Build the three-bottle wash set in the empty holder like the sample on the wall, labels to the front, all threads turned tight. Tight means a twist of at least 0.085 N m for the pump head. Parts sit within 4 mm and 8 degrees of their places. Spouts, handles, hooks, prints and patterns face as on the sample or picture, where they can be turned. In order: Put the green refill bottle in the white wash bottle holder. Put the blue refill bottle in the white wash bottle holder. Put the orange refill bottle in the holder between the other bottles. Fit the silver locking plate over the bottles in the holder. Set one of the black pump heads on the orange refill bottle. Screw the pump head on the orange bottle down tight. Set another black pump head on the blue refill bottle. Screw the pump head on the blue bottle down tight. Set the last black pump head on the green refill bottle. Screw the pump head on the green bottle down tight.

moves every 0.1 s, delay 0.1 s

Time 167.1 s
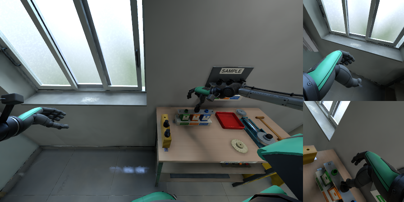C541 R568604372490598518450479584056t515511624i524582625m506582625r490540566l479539560e622538270 L408588316542582538567500425064t515493624i521414625m504414626r488413621l472411609e375539199

R514504491490500494500
R511503493492500496500
R507503495494500497500
R503502497497500498500
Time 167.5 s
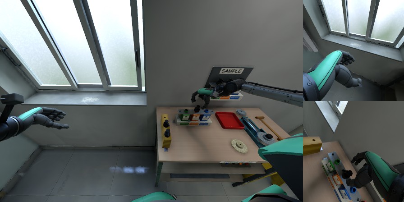C541 R575605367498600504449496586056t515511624i524582625m506582625r490540566l479539560e622538271 L408588316542582538567500425064t515493624i521414625m504414626r488413621l472411609e375539200

R501500499
hold
hold
R500501500500498500500t500503500i500497500m500497500
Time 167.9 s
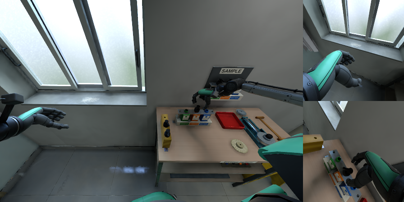C541 R576606366500600501449499586056t515511624i524582625m506582625r490540566l479539560e621538271 L408588316542582538567500425064t515493624i521414625m504414626r488413621l472411609e375539200

R500504501500496500500t500505500i500495500m500495500
R500512501500496500500t500505500i500495500m500495500
R500519500500497500500t500505500i500495500m500495500
R500521499500498500500t500504500
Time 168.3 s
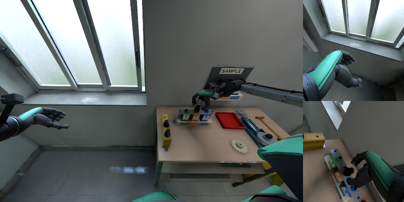C541 R575609367500600501445499584047t515515624i524577625m506577625r490540566l479539560e621538272 L408588316542582538567500425064t515493624i521414625m504414626r488413621l472411609e375539200

R501518500500498500500t500505499i499498500r500500499l500500499
R500510500t500501500i500499500l500501500
R500503500t500504499i500498500m500497499
Rt500499500i500500501m501500500
